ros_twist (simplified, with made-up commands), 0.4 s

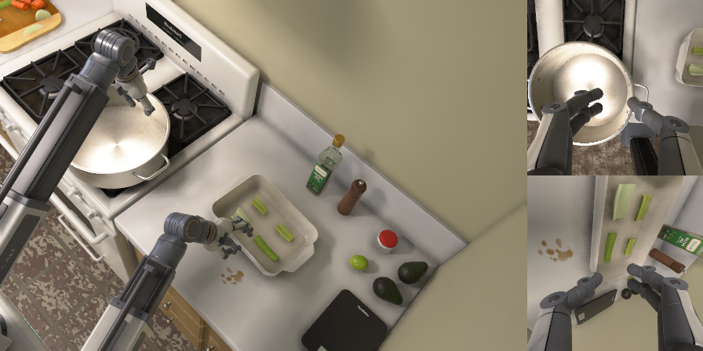R 670 -73 148, 59 -30 -75, 81 21 56, 34, tips 0 -26 145, 12 25 146, -12 25 146. L 692 359 311, 20 2 -98, -1 -100 -2, 34, tips 0 26 146, 12 -25 147, -12 -25 147. Camera 255 -333 1272, 46 27 -84, 68 -72 14

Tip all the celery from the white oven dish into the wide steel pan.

right_twist: {linear: {x: -0.008, y: 0.057, z: -0.107}, angular: {x: 0.40, y: -0.44, z: -0.23}}
right_gripper: {position: 0.034}
right_thumb: {thumb_x: 0.000, thumb_y: 0.000, thumb_z: 0.000}
right_index: {index_x: 0.000, index_y: 0.000, index_z: 0.000}
right_middle: {middle_x: 0.000, middle_y: 0.000, middle_z: 0.000}
left_twist: {linear: {x: 0.004, y: 0.117, z: -0.028}, angular: {x: 0.05, y: -0.08, z: 0.00}}
left_gripper: {position: 0.034}
left_thumb: {thumb_x: 0.000, thumb_y: 0.000, thumb_z: 0.000}
left_index: {index_x: 0.000, index_y: 0.000, index_z: 0.000}
left_middle: {middle_x: 0.000, middle_y: 0.000, middle_z: 0.000}
